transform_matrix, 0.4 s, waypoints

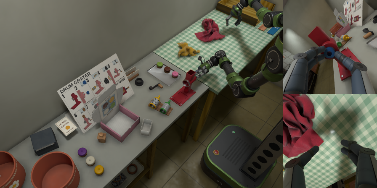R 646 -571 113, 0 0 -100, -62 -79 0, 56, tips 0 -37 145, 12 36 147, -12 36 147. L 503 146 120, -1 100 1, 67 2 -74, 23, tips 0 20 145, 12 -20 147, -12 -20 147. Base. Camera 0 1170 1232, 44 -46 -77, -71 -70 1
right matrix: 0.785 -0.619 0.001 0.646 -0.619 -0.785 0.004 -0.571 -0.001 -0.004 -1.000 0.113; gripper: 0.056; thumb: 0.000 -0.037 0.145; index: 0.012 0.036 0.147; middle: -0.012 0.036 0.147
left matrix: 0.741 0.672 -0.011 0.503 -0.001 0.018 1.000 0.146 0.672 -0.740 0.015 0.120; gripper: 0.023; thumb: 0.000 0.020 0.145; index: 0.012 -0.020 0.147; middle: -0.012 -0.020 0.147
base: 0.000 0.000 0.000

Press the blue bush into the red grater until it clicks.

right matrix: 0.785 -0.619 0.001 0.646 -0.619 -0.785 0.003 -0.570 -0.001 -0.003 -1.000 0.113; thumb: 0.000 -0.037 0.146; index: 0.012 0.037 0.147; middle: -0.012 0.037 0.147
left matrix: 0.740 0.672 -0.015 0.503 0.000 0.023 1.000 0.150 0.672 -0.740 0.018 0.120; gripper: 0.038; thumb: 0.000 0.028 0.146; index: 0.012 -0.027 0.147; middle: -0.012 -0.027 0.147
